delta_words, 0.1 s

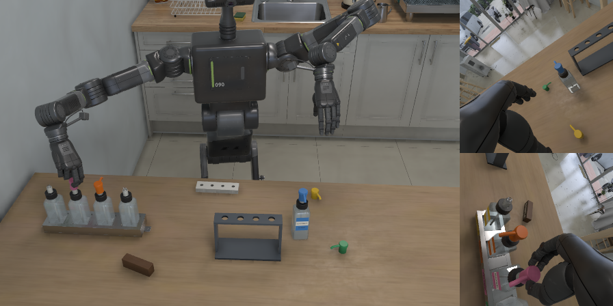R -526 935 1198, -17 98 3, 63 13 -77, 20, tips 14 29 124, 24 64 125, 6 64 125, -10 43 56, -22 41 51. L 280 827 1346, 0 100 0, -7 0 100, 96, tips 15 12 123, 21 -106 124, 4 -106 125, -13 -107 122, -28 -104 102. Base. Camera 2014, -1 57 82, 100 2 0

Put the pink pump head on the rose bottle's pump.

R left 4 down 1 tipnear 1 tipright 8 close 14t501519494i498490496m499491496r500500500l501500500 L right 0 tipaway 0 B500500500
